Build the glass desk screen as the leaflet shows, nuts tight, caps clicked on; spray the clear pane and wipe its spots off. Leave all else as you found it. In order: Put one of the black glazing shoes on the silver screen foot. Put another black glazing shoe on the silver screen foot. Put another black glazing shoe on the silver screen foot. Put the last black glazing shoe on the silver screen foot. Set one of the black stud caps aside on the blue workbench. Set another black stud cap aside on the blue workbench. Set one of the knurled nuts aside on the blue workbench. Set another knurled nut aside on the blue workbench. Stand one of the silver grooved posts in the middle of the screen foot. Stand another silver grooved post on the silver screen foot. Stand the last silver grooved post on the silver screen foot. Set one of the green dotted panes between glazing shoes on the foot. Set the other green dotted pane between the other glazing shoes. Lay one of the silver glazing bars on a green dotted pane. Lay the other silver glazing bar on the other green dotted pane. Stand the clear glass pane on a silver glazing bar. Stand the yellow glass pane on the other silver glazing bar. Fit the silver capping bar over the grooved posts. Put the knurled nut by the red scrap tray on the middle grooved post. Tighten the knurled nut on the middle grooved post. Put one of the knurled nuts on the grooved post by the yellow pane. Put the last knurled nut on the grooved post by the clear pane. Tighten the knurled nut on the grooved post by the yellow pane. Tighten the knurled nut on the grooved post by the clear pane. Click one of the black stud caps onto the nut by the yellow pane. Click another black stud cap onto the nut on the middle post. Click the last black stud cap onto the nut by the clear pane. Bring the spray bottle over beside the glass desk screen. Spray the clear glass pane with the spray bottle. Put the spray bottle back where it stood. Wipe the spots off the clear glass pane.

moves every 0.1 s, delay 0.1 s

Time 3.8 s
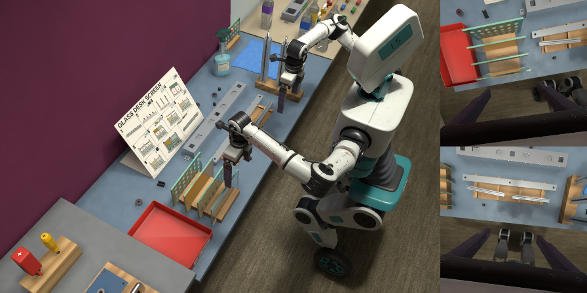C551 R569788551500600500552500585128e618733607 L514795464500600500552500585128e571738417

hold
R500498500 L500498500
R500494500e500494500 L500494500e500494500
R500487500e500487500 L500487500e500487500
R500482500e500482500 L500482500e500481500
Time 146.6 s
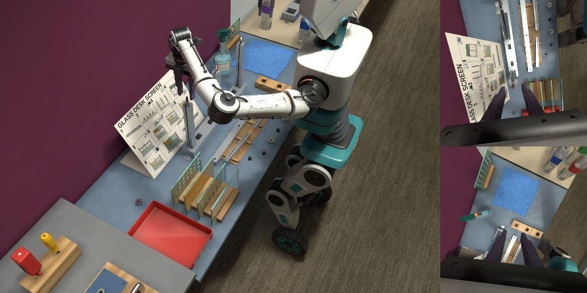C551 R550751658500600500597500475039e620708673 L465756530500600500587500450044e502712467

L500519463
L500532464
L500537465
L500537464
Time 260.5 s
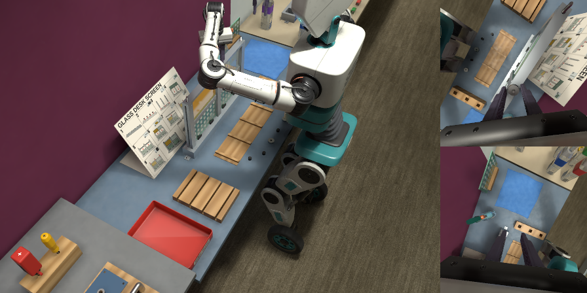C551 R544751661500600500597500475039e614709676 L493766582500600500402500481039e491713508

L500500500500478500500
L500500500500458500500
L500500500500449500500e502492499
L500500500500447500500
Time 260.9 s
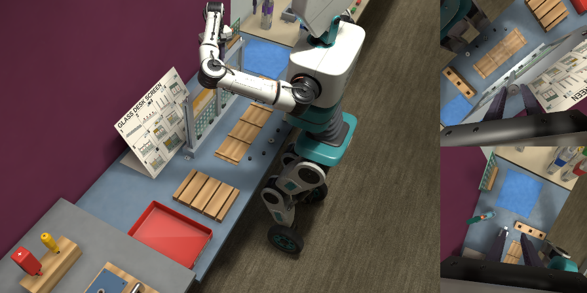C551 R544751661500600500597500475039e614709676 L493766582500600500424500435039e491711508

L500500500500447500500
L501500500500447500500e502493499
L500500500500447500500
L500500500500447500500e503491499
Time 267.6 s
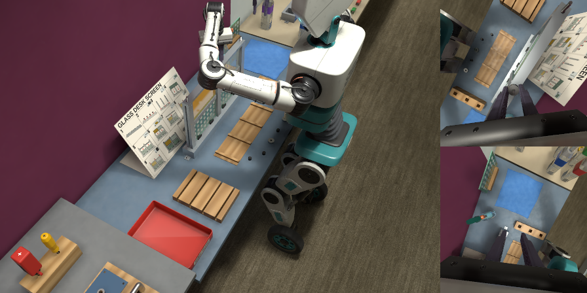C551 R544751661500600500597500475039e614709676 L493766582500600500402500482039e491714509

hold
L500500500500496500500
L500500500500477500500e501495499
L500500500500458500500
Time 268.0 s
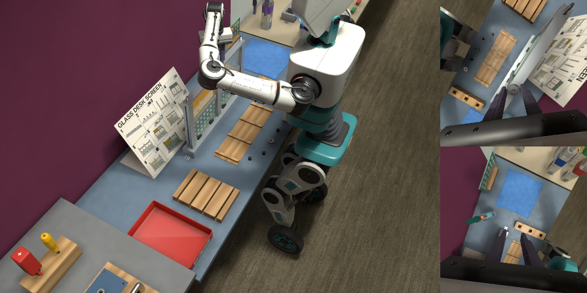C551 R544751661500600500597500475039e614709676 L493766582500600500403500475039e491714509

L500500500500449500500e502492498
L500500500500447500500
L500500500500447500500
L501500500500447500500e502493498
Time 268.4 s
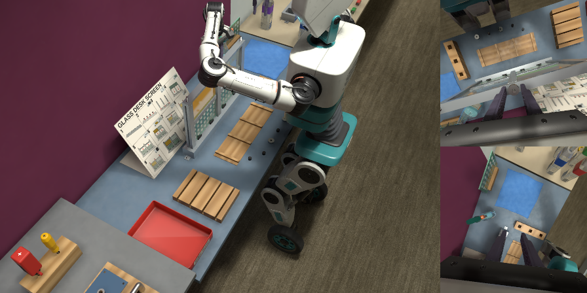C551 R544751661500600500597500475039e614709676 L493766582500600500456500410039e492710508

L500500500500447500500
L500500500500447500500e503491499
L500500500500447500500
L500500500500447500500
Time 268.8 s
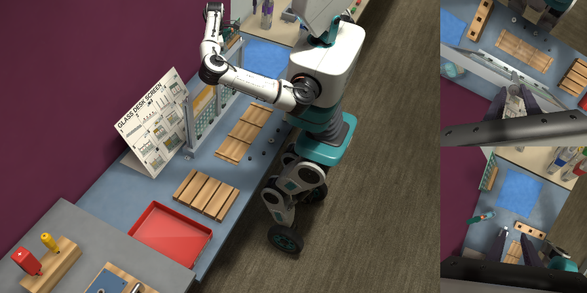C551 R544751661500600500597500475039e614709676 L493766582500600500524500403039e492708507

L500500500500447500500e503491499
L500500500500446500500
L500500500500446500500e504490500
L500500500500447500500
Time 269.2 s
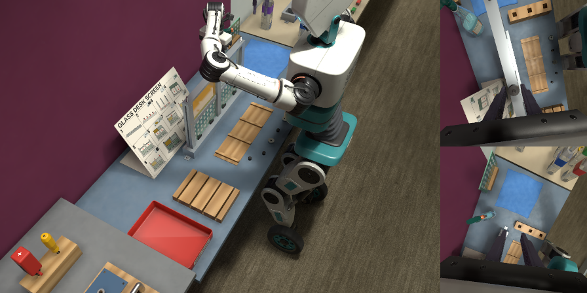C551 R544751661500600500597500475039e614709676 L493766582500600500592500460039e494703507

L500499500500447500500e505490500
L500500500500447500500
L500500500500447500500e505490500
L500500500500447499500
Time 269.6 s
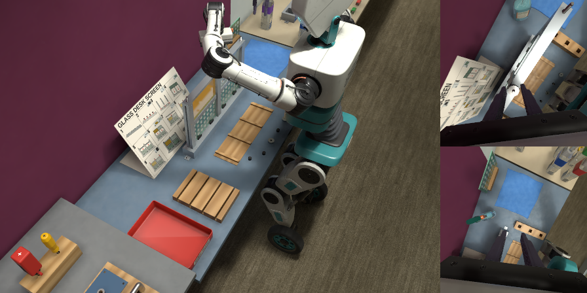C551 R544751661500600500597500475039e614709676 L493766582500600500592500538039e496699507

L500499500500447500500e505489500
L500500500500447500500
L500500500500447500500e507488500
L500500500500447500500
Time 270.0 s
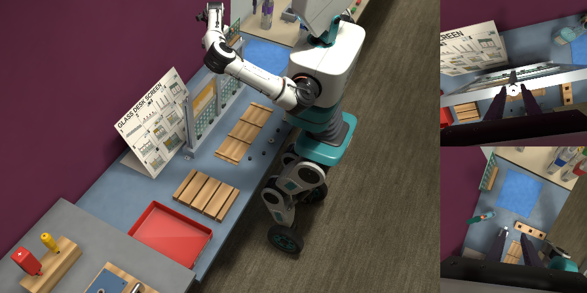C551 R544751661500600500597500475039e614708676 L493766582500600500546500589039e498695507

L500499500500447500500
L500500500500447500500e508488501
L500500500500447500500
L500500500500451500500e509487502
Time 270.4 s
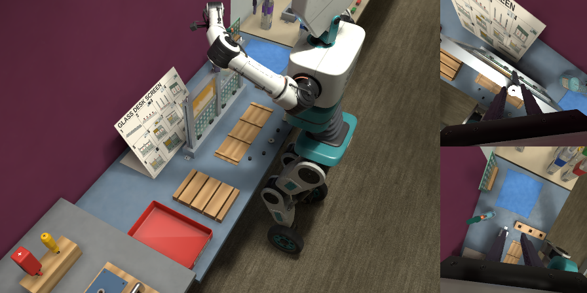C551 R544751661500600500597500475039e614709676 L493766582500600499458501591039e502689508

L500500500501469500500
hold
L500500500500499500500
L500500500500500500461
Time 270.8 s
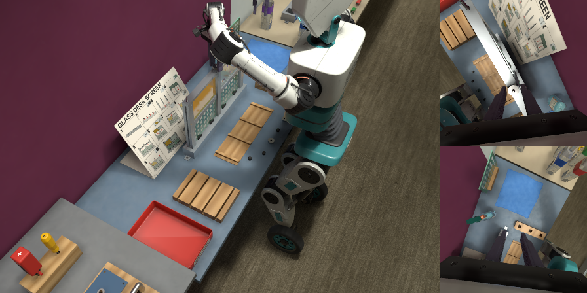C551 R544751661500600500597500475039e614708676 L493766582500600500435500576039e503687508

hold
hold
hold
L500500500500504500500
L500500500500523500500
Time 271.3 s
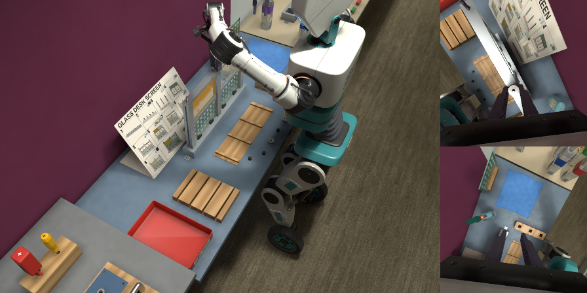C551 R544751661500600500597500475039e614708676 L493766582500600500436500576029e503687508

L500500500500543500500
L500500500500551500500e493511499
L500500500500553500500
L500500500500553500500
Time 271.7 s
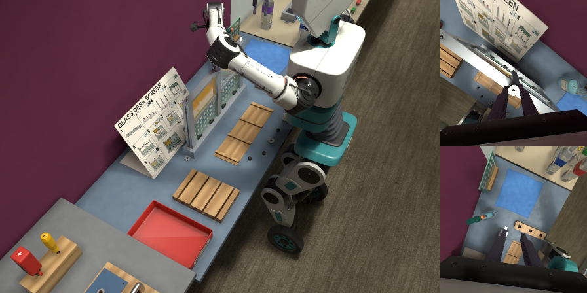C551 R544751661500600500597500475039e614709676 L494766582500600500493500600029e500692507

L500500500500553500500e493510499
L500500500500553500500
L500500500500553500500
L500500500500553500500e495510500
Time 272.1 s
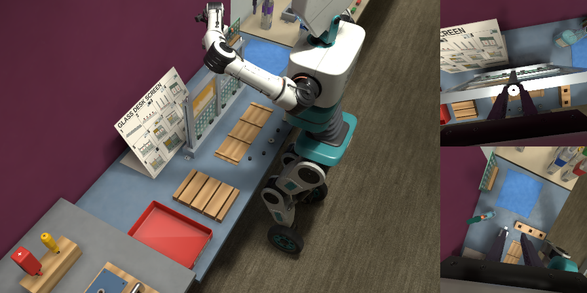C551 R544751661500600500597500475039e614708676 L494766582500600500567500574029e497698507

L500500501500553500500
L500500501500553500500e496509501
L500500500500554500500
L500500500500554500500e496509499
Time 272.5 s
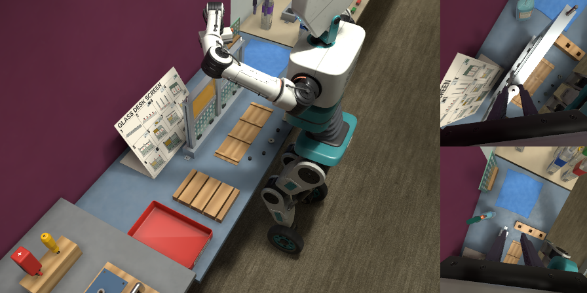C551 R544751661500600500597500475039e614709676 L493766582500600500600500504029e495702507

L500500500500553500500
L500500500500553500500e497508500
L500500500500553500500
L500500500500553500500e497507500
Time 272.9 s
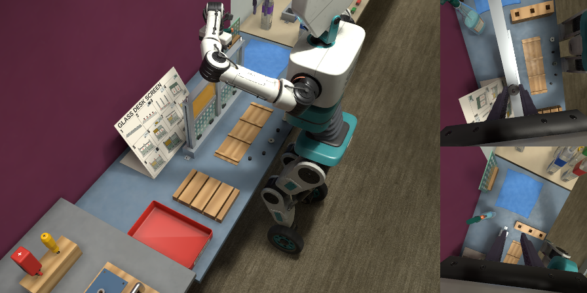C551 R544751661500600500597500475039e614709676 L493766582500600500572500430029e493706507

L501500501500553500500
L501500500500553500500
L500500500500554500500e498507500
L500500500500554500500
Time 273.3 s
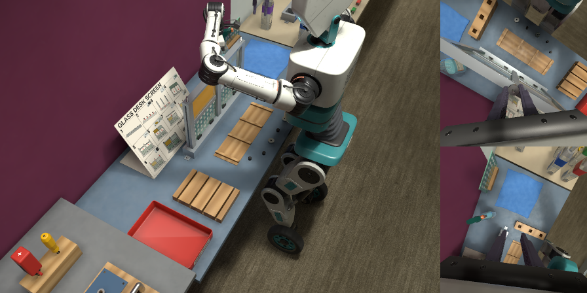C551 R544751661500600500597500475039e614709676 L493766582500600500500500400029e492709508

L500500500500553500500
L500500500500553500500e498506501
L500500500500553500500
L500500500500553500500e499505501
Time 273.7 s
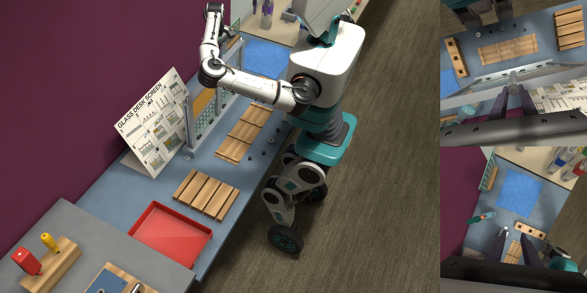C551 R544751661500600500597500475039e614708676 L493766582500600500435500424029e491711508

L500500500500550500500
L500500500500531500500
L500500500500511500500
hold
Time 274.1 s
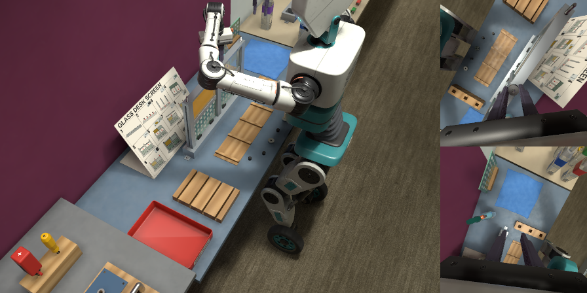C551 R544751661500600500597500475039e614709676 L493766582500600500402500482029e491714508

hold
L500500500500500500510
hold
hold
hold
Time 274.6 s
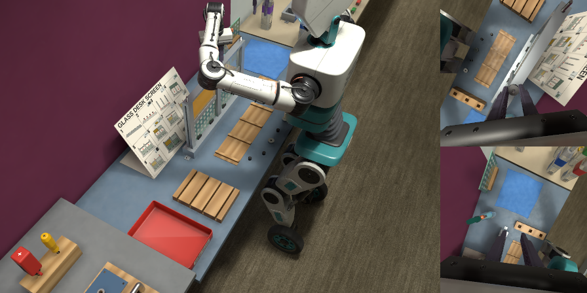C551 R544751661500600500597500475039e614709676 L493766582500600500402500483039e491714508

L500500500500496500500
L500500500500478500500
L500500500500459500500e502492499
L500500500500450500500
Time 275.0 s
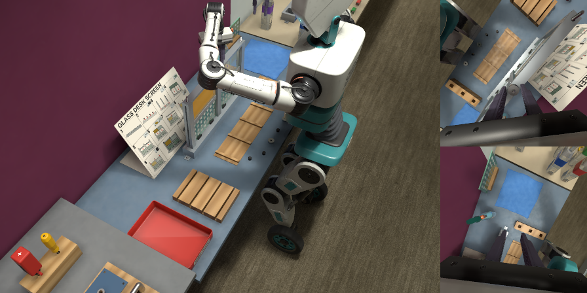C551 R544751661500600500597500475039e614709676 L493766582500600500412500452039e491712508

L500500500500448500500
L500500500500448500500e502493499
L500500500500448500500
L501500500500448500500
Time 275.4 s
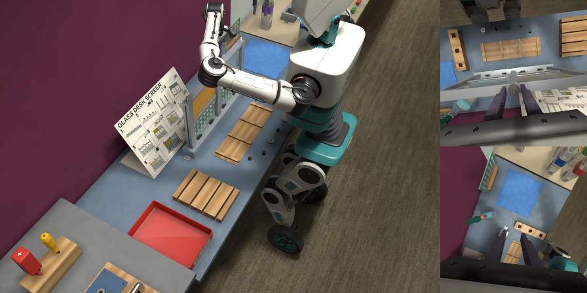C551 R544751661500600500597500475039e614709676 L493766582500600500462500407039e492710508

L500500500500448500500e502493499
L500499500500448500500
L500500500500448500500e503491499
L500501500500449500500
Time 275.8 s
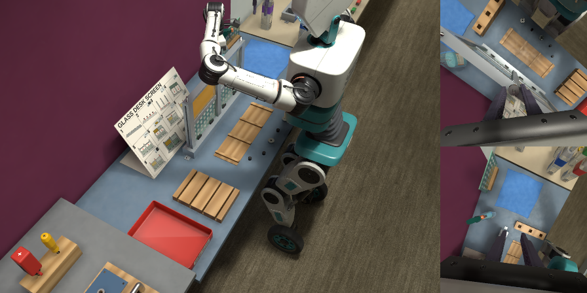C551 R544751661500600500597500475039e614709676 L493766582500600500548500412039e493706507

L500500500500449500500e503492499
L500500500500448500500
L500499500500448500500e504490499
L500500500500448500500
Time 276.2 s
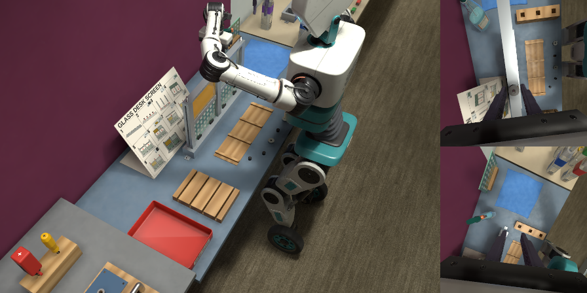C551 R544751661500600500597500475039e614709676 L493766582500600500596500472039e494703507

L500500500500448500500e505490500
L500500500500448500500
L500499500500448500500
L500500500500448500500e505489499
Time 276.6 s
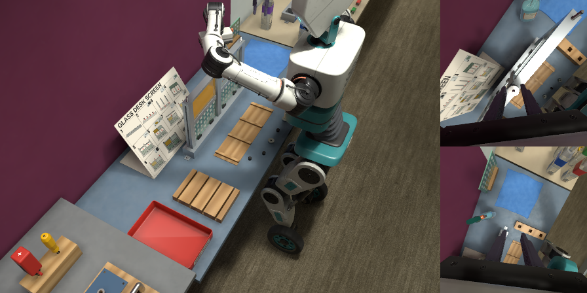C551 R544751661500600500597500475039e614709676 L494766582500600499588500548039e496699507

L500500500501449500500
L501500500500449500500e506489500
L500500500500448500500
L500500500500448500500e507488501
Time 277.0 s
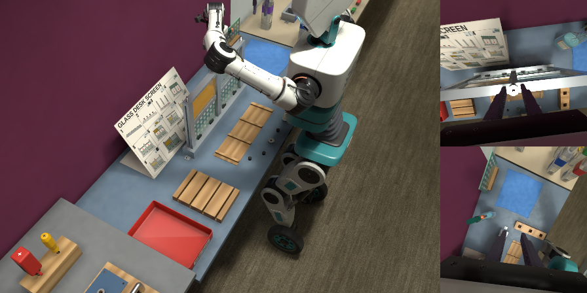C551 R544751661500600500597500475039e614709676 L493766582499600499528501596039e499694507

L500500500500452500500
L500499500500470500500
L500500500
L499500500501499500500
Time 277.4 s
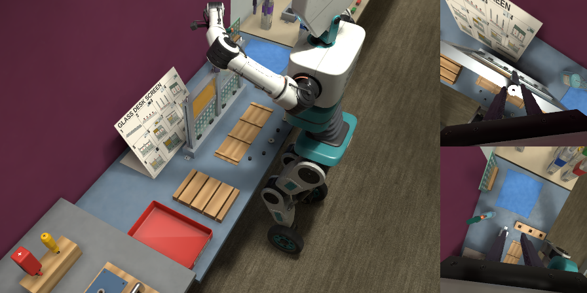C551 R544751661500600500597500475039e614708676 L494766582500600499482501598039e500691508

L500500500501500500461
L500500500500500500500
hold
hold
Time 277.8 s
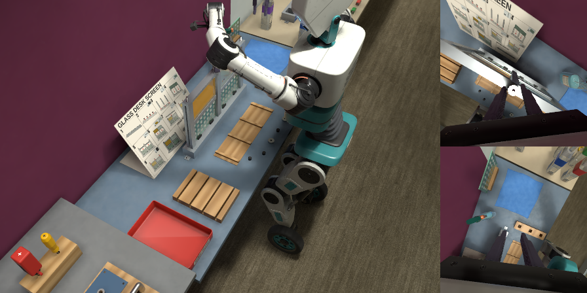C551 R544751661500600500597500475039e614709676 L493766582500600500482500598031e500691507

hold
hold
L500500500500504500500
L500500500500522500500
L500500500500541500500e496507499
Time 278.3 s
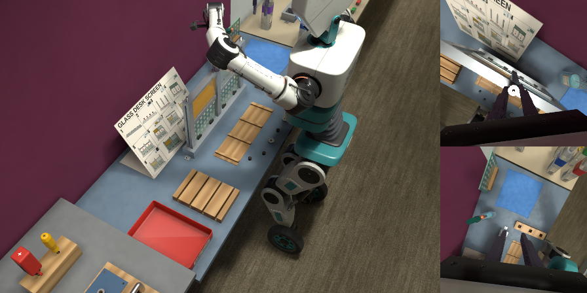C551 R544751661500600500597500475039e614709676 L493766582500600500484500599029e500692508

L500500500500550500500
L500500500500552500500
L500500500500552500500e494510500
L500500500500552500500
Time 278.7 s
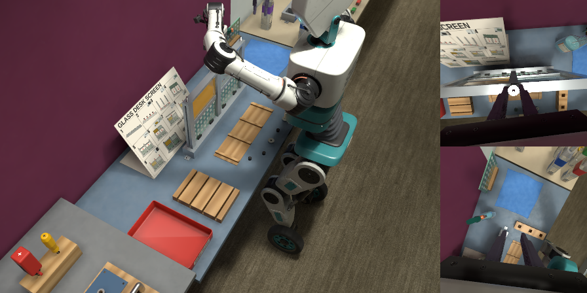C551 R544751661500600500597500475039e614709676 L493766582500600500559500581029e497697507

L500500500500552500500
L500500500500551500500e496509501
L500500500500551500500
L500500500500552500500e496509501
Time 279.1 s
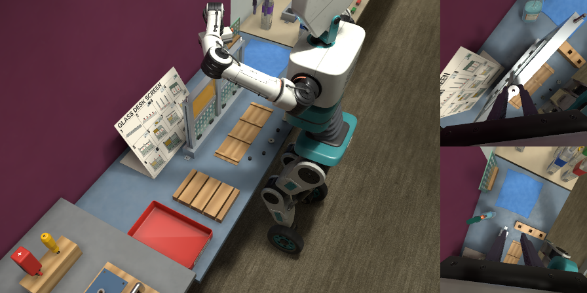C551 R544751661500600500597500475039e614709676 L493766582500600500599500516029e495701507

L500500500500552500500
L500500500500552500500e497507501
L500500500500552500500
L501500500500552500500
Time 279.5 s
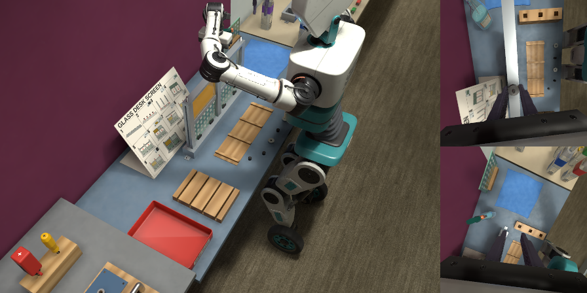C551 R544751661500600500597500475039e614709676 L493766582500600500586500449029e494704507

L500500500500552500500e498506501
L500500500500552500500
L500500500500552500500
L500500500500552500500e498507501
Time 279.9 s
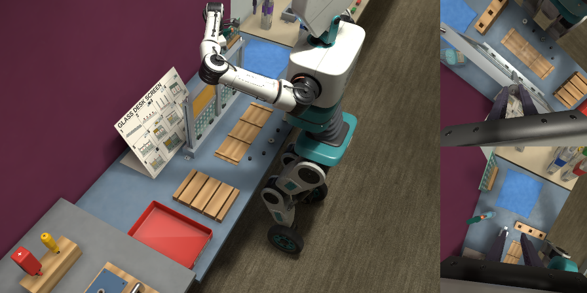C551 R544751661500600500597500475039e614709676 L493766582500600500515500401029e492709508

L500500500500552500500
L500500500500552500500
L500500500500552500500e498506501
L500500500500552500500
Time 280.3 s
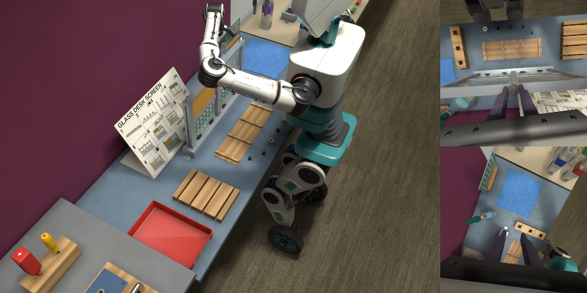C551 R544751661500600500597500475039e614709676 L493767582500600500441500419029e491712508

L500500500500552500500e499504501
L500500500500548500500
L500500500500530500500
hold
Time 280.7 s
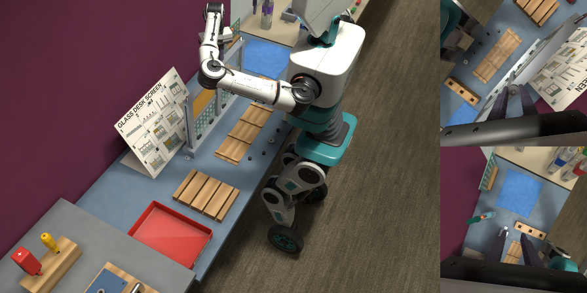C551 R544751661500600500597500475039e614709676 L493767582500600500402500478029e491714508

hold
L500500500500500500500
L500500500500500500510
hold
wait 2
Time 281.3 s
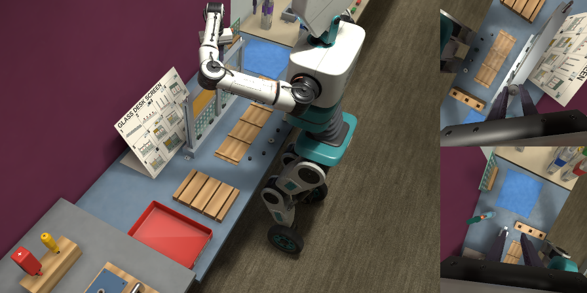C551 R544751661500600500597500475039e614709676 L493767582500600500402500482030e491714508

hold
hold
L500500500500496500500
L500500500500478500500
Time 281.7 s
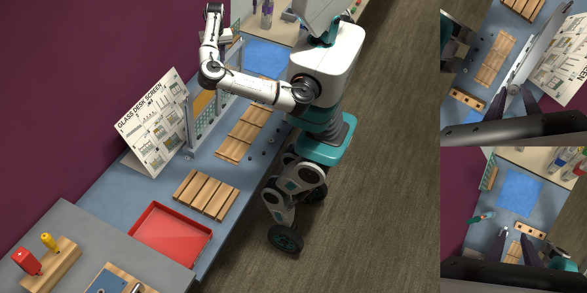C551 R544751661500600500597500475039e614709676 L493767582500600500402500480039e491714508

L500500500500459500500e501495499
L500500500500450500500
L500500500500448500500e502492498
L500500500500448500500
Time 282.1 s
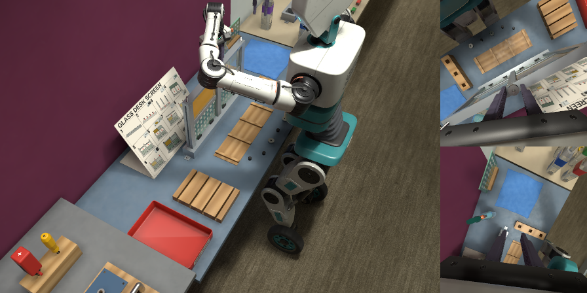C551 R544751661500600500597500475039e614709676 L493767582500600500438500422039e491712508

L500500500500448500500e502493499
L500500500500449500500
L500500500500449500500e503491499
L500500500500448500500
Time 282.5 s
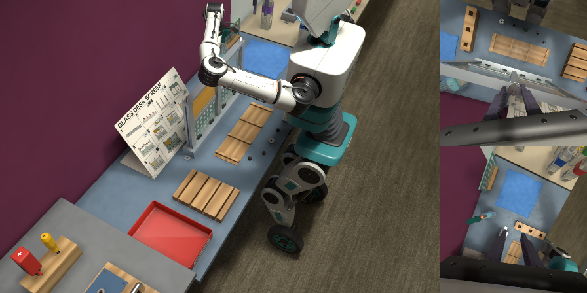C551 R544751661500600500597500475039e614709676 L493767582500600500501500400039e492709508

L500499500500448500500
L500500500500448500500e503492499
L500500500500448500500
L501500500500448500500
